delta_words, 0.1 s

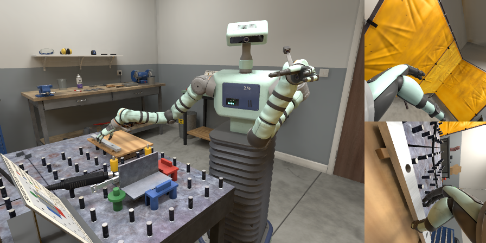R -466 470 1238, -41 82 41, -71 0 -71, 47, tips 13 9 105, 18 69 105, 3 69 106. L 279 47 592, -86 8 -50, -50 5 87, 81, tips 13 10 103, 18 -89 104, 3 -89 105. Base. Camera 1313, 0 28 96, 100 1 0

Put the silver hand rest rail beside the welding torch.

R left 1 down 10 away 1 tipaway 0 open 1t500500500i500500500m500500500 L right 0t500500500 B500500500
